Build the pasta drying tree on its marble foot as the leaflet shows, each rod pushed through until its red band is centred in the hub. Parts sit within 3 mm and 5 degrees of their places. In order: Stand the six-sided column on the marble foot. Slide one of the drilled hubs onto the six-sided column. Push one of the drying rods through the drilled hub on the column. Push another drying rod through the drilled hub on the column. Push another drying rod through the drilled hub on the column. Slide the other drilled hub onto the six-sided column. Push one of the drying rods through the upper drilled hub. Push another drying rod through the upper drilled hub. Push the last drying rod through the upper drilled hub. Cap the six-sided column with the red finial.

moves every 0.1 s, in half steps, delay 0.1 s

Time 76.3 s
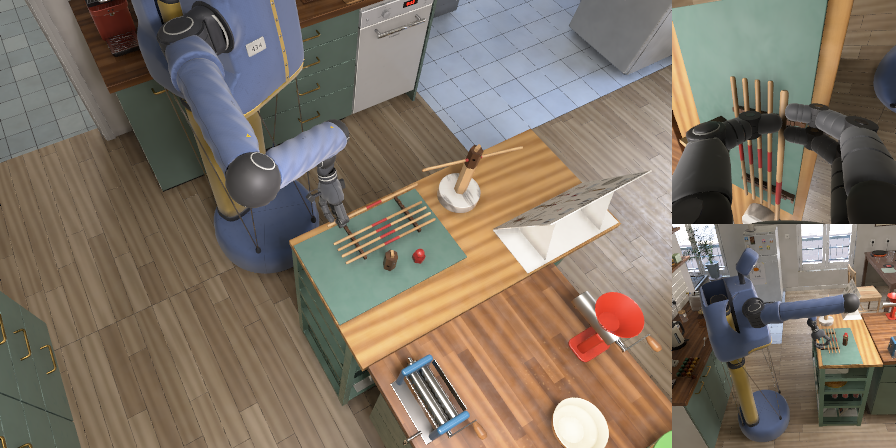C560 R510866468519593468454537581002t500486659i515511660m485511660e460727412

hold
R499498503
hold
hold
R517490495
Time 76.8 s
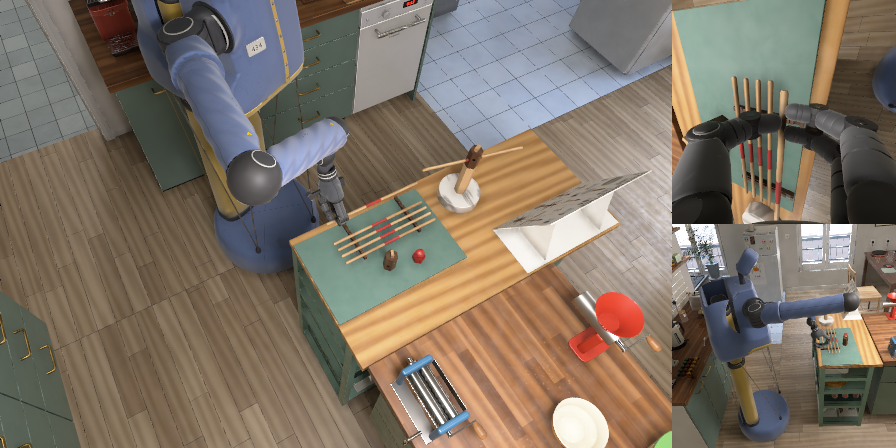C560 R510865468518593467454537581002t500486659i515510660m485510660e460726413

R536482482500498500500
R557472467500496500500
R573466453500494500500e465480488
R584462440502486499500e453480485
R588460434501476497500e441488479
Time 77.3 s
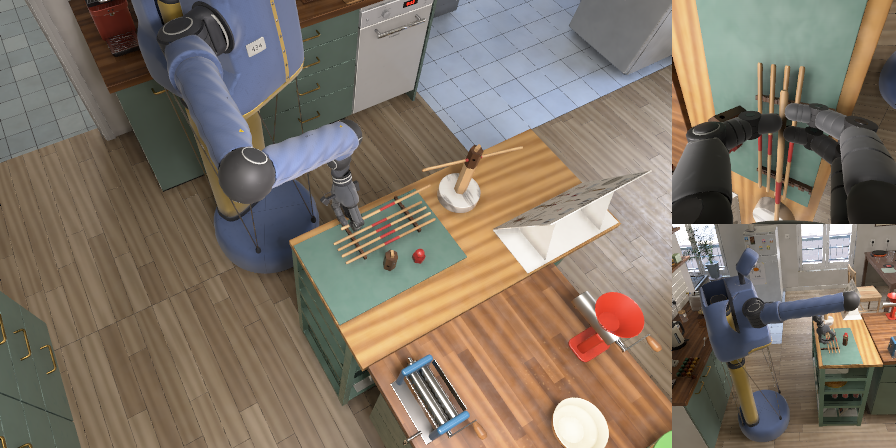C560 R524859459519593468451537579002t500486659i515510660m485510660e457723412

R586460428501470496500e439490480
R585462425501468496500
R589462423501466496500
R588462428498466494500e462502487
R589460432498466492500e475496493
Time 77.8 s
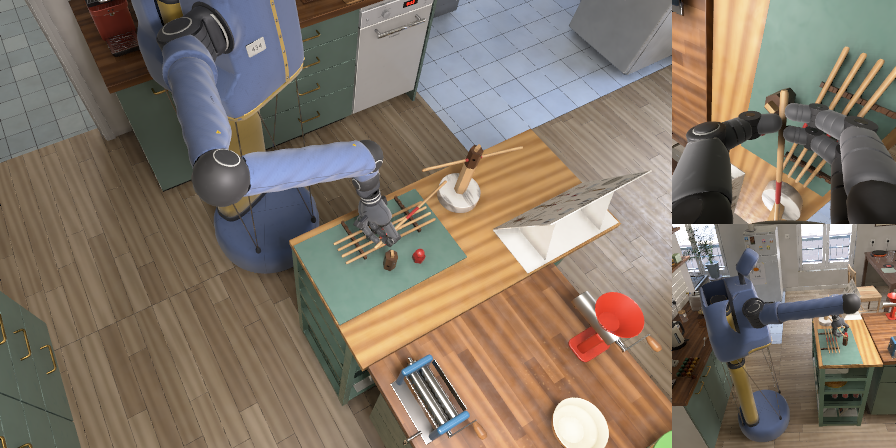C560 R548850439528593476431537562002t500486659i515510660m485510660e444719408

R593456437498466492500
R596454440498466492500
R597452444498466492500
R597452448495466491500e519496507
R598450452495468491500e529492512
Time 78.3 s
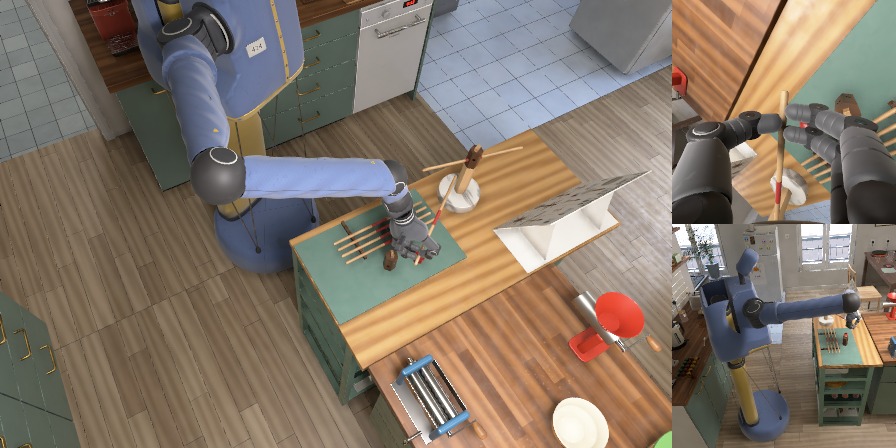C560 R574839422539591485417542538002t500486659i515510660m485510660e443718408

R599448462495472491500e543496516
R600452477496476493500e552502519
R582462501496486495500e553500521
R560474525499494496500e548502520
R535484537499498496500
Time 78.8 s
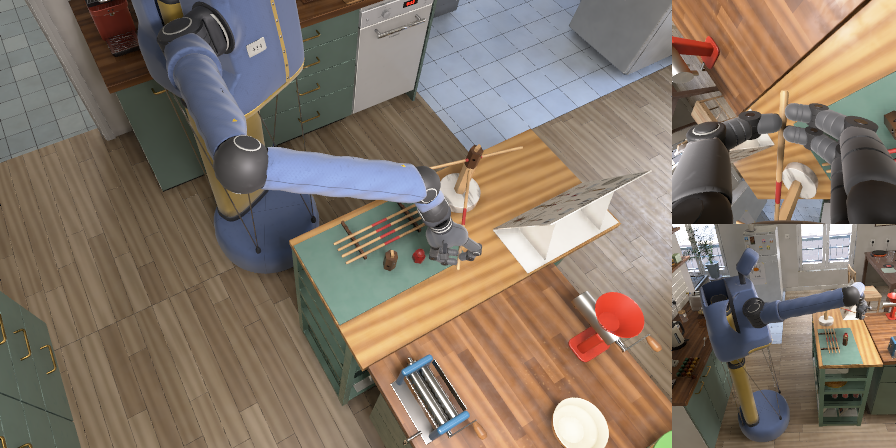C560 R599828416545589491413546519002t500486659i515510660m485510660e455714413

R515492535
R503496524
hold
hold
hold
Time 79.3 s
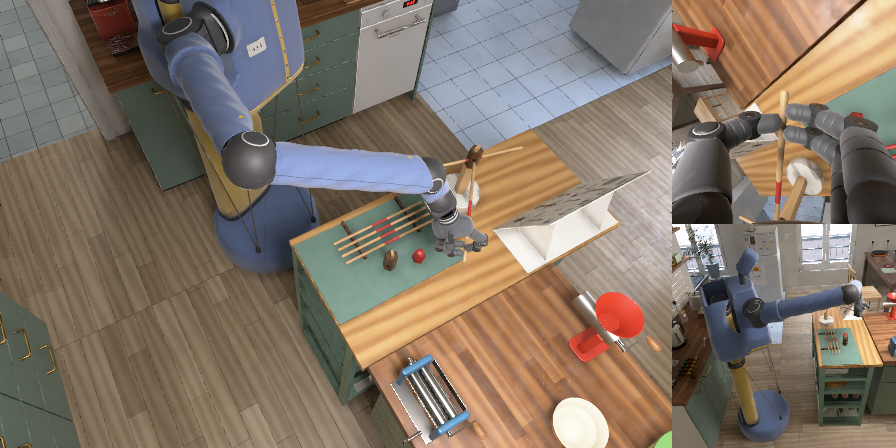C560 R602826421546588490414547518002t500486659i515510660m485510660e459714415

hold
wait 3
R500496506
R499496511
R498496513
R499496515
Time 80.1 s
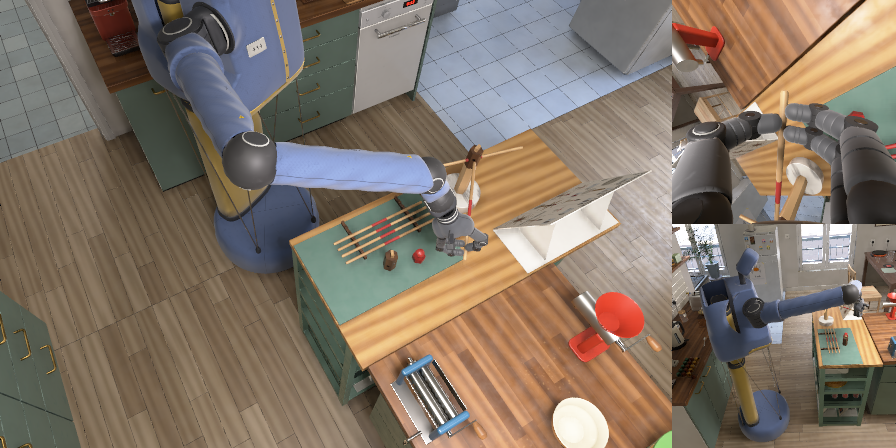C560 R602826422546588490414547518002t500486659i515510660m485510660e459714415

R499496515
R500498515
R502498514
R502498514
R502498514t500512493i500490494m500490493
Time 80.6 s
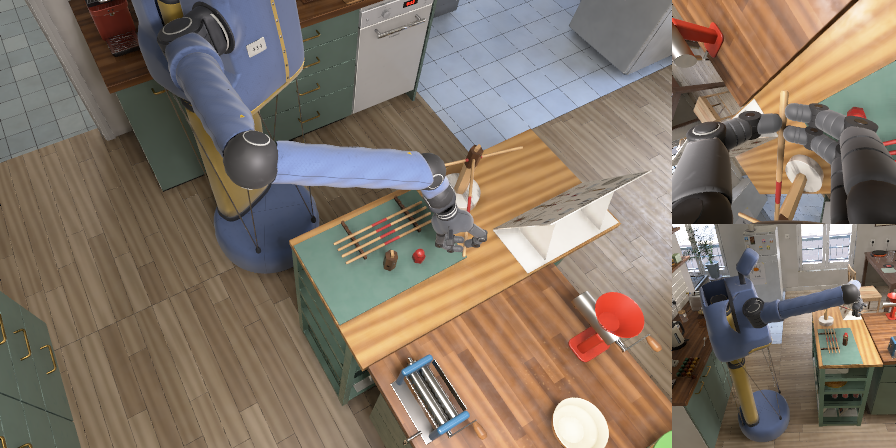C560 R602827425546588490414547518002t500486659i515510660m485510660e460714416

R502498514
R502498512
hold
hold
hold
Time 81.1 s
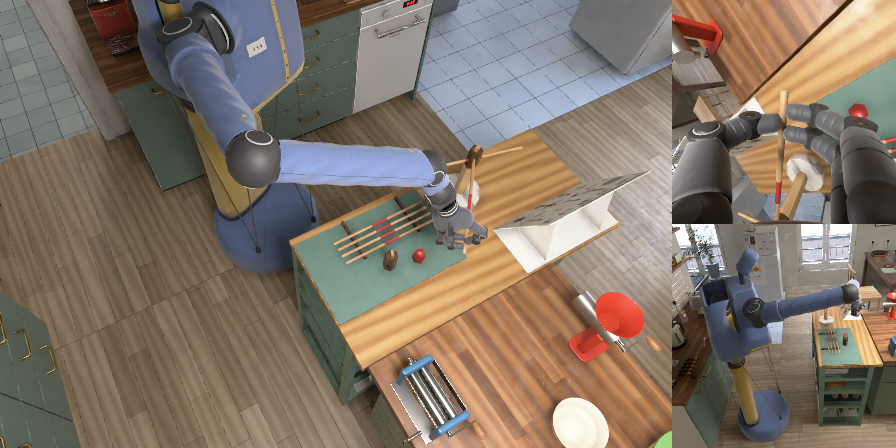C560 R603827427546588490414547518002t500486659i515510660m485510660e461714416

R502496518t500510494i500491495m500491494
R503496537t500509495i500492496m500492495
R508496558t500508496e526494515
R512494572t500507496i500493496m500493496e533494519
R515494581
R516498583i500494497
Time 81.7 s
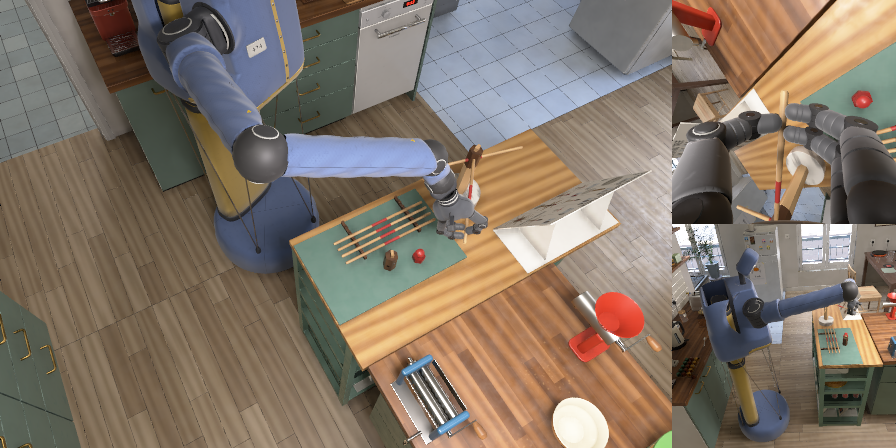C560 R605826438547588490414548518002t500486659i515510660m485510660e465712419

R519500584t500506497m500494496
R519498586
R519498584e548498531
R517496581
R514496569
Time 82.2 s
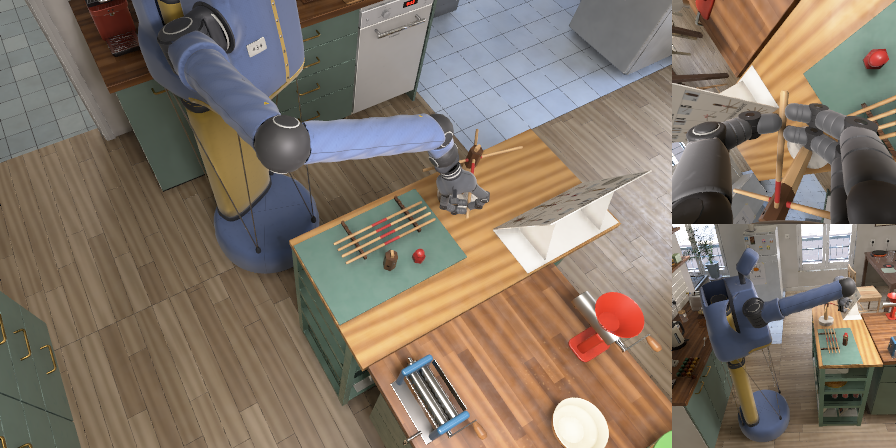C560 R609827460546588490414547518002t500486659i515510660m485510660e477711426

R510498558
R508498544
R506498532
R504498518
R501500508
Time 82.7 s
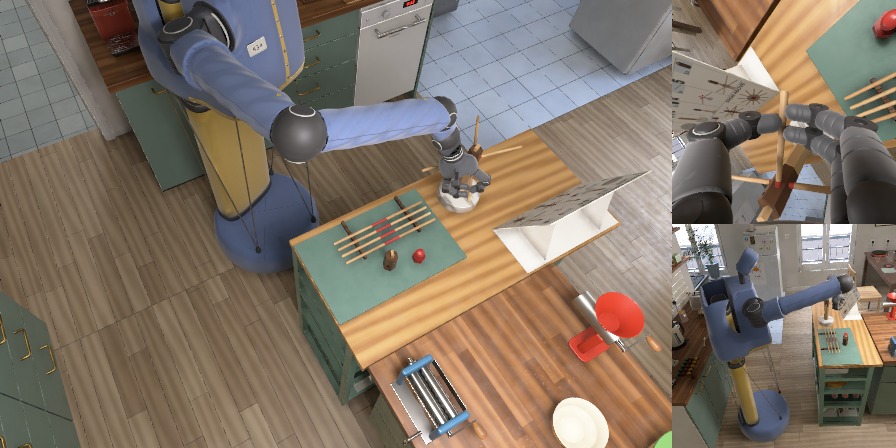C560 R612827473546588490414547518002t500486659i515510660m485510660e484711431

hold
hold
hold
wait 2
R500498500
R499496498
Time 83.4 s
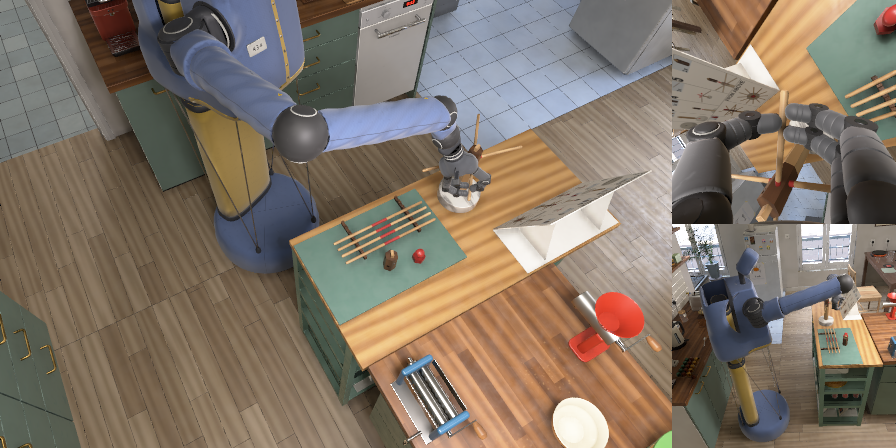C560 R612827474546588490414547518002t500486659i515510660m485510660e484711431

R497496499
hold
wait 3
Rt500503498i500497498m500497498
Rt500500501i500499500m500499500
Rt500498500i500502500m500502500
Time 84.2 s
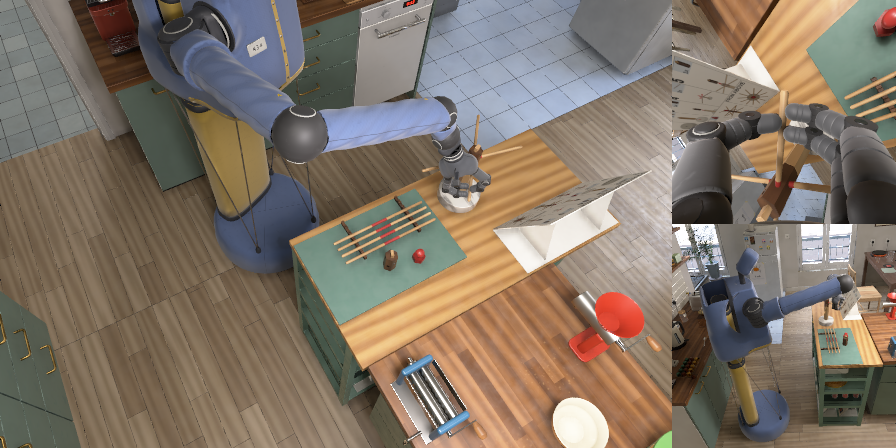C560 R612827473546588490414547518002t500486659i515510660m485510660e484711431

Rt500497500i500503500m500503500
Rt500496499i500505500m500505500
Rt500494500i500508500m500508500
Rt500496500
Rt500498500
